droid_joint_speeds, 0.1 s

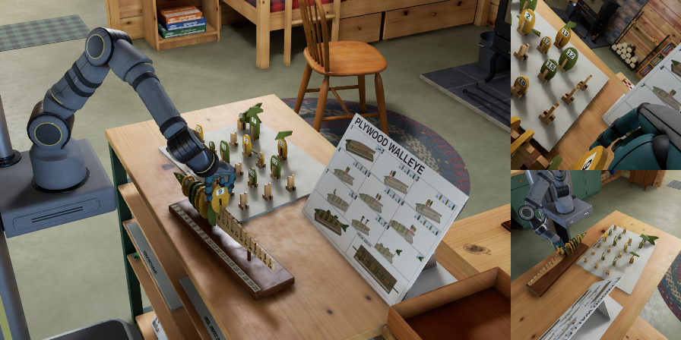R joints 19 34 -47 100 70 69 -103, 387 -295 142, -1 12 -99, 99 16 1, 29, tips 13 10 105, 13 65 105, 6 38 53. Torso joints 581. Base. Camera -118 -1549 1059, 36 76 -53, 90 -43 0

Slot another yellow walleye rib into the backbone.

[-0.03, 0.11, -0.06, 0.00, 0.12, 0.03, -0.08, 0.83, 0.000, 0.000, 0.000, 0.000, 0.000, 0.000, 0.000, 0.000, 0.000, 0.001, 0.000, 0.000, 0.00]
